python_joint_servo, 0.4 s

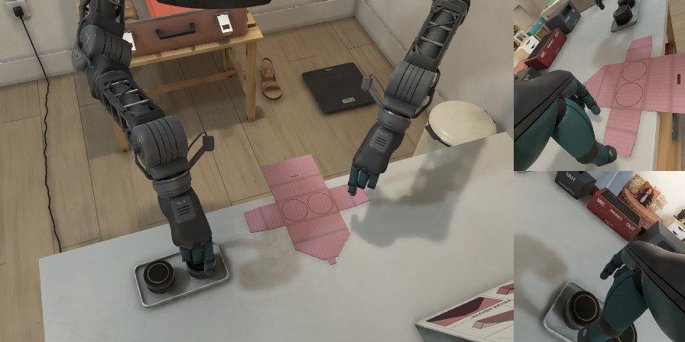R joints 72 -1 -45 45 37 -68 10, 749 4 919, 1 0 -100, 92 39 1, 53, tips 15 0 124, 16 93 125, 6 44 75, -10 40 66. L joints 92 71 -98 101 92 -48 -4, 573 329 896, 1 0 -100, -84 54 0, 34, tips 15 -13 125, 15 -81 125, 6 -43 74, -10 -40 66. Torso joints 249. Base. Camera 1182 97 1723, -61 1 -80, 0 100 1
right.servo_j([1.257, -0.024, -0.790, 0.788, 0.654, -1.192, 0.176])
right.gripper.move(0.053)
right.move_thumb(0.015, 0.000, 0.124)
right.move_index(0.016, 0.093, 0.125)
right.move_middle(0.006, 0.044, 0.075)
right.move_ring(-0.010, 0.040, 0.066)
left.servo_j([1.613, 1.242, -1.702, 1.766, 1.599, -0.829, -0.066])
left.gripper.move(0.034)
left.move_thumb(0.015, -0.013, 0.125)
left.move_index(0.015, -0.081, 0.125)
left.move_middle(0.006, -0.043, 0.074)
left.move_ring(-0.010, -0.040, 0.066)
torso.move(0.249)
base.move(0.000, 0.000, 0.000)

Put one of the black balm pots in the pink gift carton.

right.servo_j([1.256, -0.024, -0.790, 0.790, 0.653, -1.192, 0.177])
left.servo_j([1.666, 1.241, -1.764, 1.911, 1.118, -0.960, 0.788])
left.move_thumb(0.015, -0.013, 0.124)
left.move_middle(0.006, -0.043, 0.073)
